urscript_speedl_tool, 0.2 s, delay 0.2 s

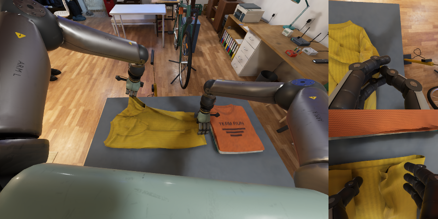R 241 693 336, 1 97 -24, 5 -24 -97, 79, tips 0 -49 145, 23 48 146, 0 48 147, -23 47 147. L -209 532 503, -34 92 18, 13 -14 98, 0, tips 0 3 142, 23 4 143, 0 -12 149, -23 2 143. Base. Head 5 55. Camera 735, 0 82 57, 100 0 0

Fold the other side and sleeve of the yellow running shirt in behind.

speedl(in_tool([0.000, 0.000, 0.000, 0.00, 0.00, 0.00]), a=5) # right
rq_move(94) # right
set_thumb([0.000, 0.000, 0.000]) # right
set_index([0.000, 0.000, 0.000]) # right
set_middle([0.000, 0.000, 0.000]) # right
set_ring([0.000, 0.000, 0.000]) # right
speedl(in_tool([0.001, 0.001, 0.001, -0.04, 0.01, 0.00]), a=5) # left
rq_move(254) # left
set_thumb([0.000, 0.000, 0.000]) # left
set_index([0.000, 0.000, 0.000]) # left
set_middle([0.000, 0.000, 0.000]) # left
set_ring([0.000, 0.000, 0.000]) # left
set_base([0.000, 0.000, 0.00])
set_head([0.00, 0.00])
